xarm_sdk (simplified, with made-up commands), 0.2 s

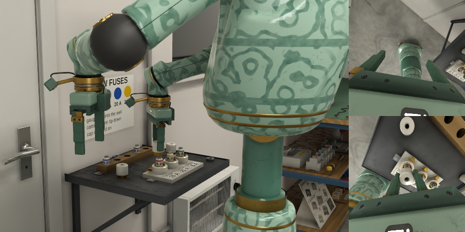R 310 -214 1000, 0 0 -100, 48 -88 0, 35. L 386 143 1096, 0 0 -100, 0 -100 0, 110. Base. Camera -5 1125 1369, 19 -96 -20, -98 -20 1
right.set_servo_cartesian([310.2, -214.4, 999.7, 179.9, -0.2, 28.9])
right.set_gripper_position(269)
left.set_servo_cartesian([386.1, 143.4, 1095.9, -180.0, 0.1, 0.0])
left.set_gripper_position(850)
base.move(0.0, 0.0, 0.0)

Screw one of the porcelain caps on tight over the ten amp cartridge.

right.set_servo_cartesian([308.1, -216.7, 996.2, 179.9, -0.2, 28.9])
right.set_gripper_position(186)
left.set_servo_cartesian([386.0, 143.5, 1095.9, -180.0, 0.0, 0.1])
